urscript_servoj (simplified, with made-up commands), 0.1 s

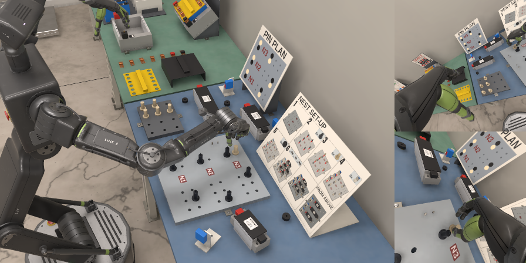R joints 62 45 -50 60 78 -61 -25, 635 -359 63, 0 0 -100, 89 47 0, 28, tips 15 25 125, 24 68 126, 7 68 126, -10 40 66, -21 38 59. L joints 139 25 -84 106 104 -98 83, 360 35 434, 0 0 -100, -100 0 0, 96, tips 15 12 123, 21 -106 124, 4 -106 125, -13 -107 122, -28 -104 102. Torso joints 447. Base. Camera -74 -1247 1174, 38 62 -69, 85 -53 0
right: servoj([1.0819, 0.7858, -0.8666, 1.0400, 1.3542, -1.0733, -0.4302])
right: rq_move(180)
right: set_thumb([0.015, 0.025, 0.125])
right: set_index([0.024, 0.068, 0.126])
right: set_middle([0.007, 0.068, 0.126])
right: set_ring([-0.010, 0.040, 0.066])
right: set_little([-0.021, 0.038, 0.059])
left: servoj([2.4270, 0.4410, -1.4656, 1.8539, 1.8098, -1.7025, 1.4405])
left: rq_move(0)
left: set_thumb([0.015, 0.012, 0.123])
left: set_index([0.021, -0.106, 0.124])
left: set_middle([0.004, -0.106, 0.125])
left: set_ring([-0.013, -0.107, 0.122])
left: set_little([-0.028, -0.104, 0.102])
set_torso([0.447])
set_base([0.000, 0.000, 0.0000])

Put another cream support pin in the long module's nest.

right: servoj([1.0730, 0.8089, -0.8830, 1.2347, 1.2838, -1.1019, -0.2362])
right: rq_move(179)
right: set_thumb([0.016, 0.025, 0.125])
left: servoj([2.4267, 0.4418, -1.4657, 1.8543, 1.8095, -1.7024, 1.4402])
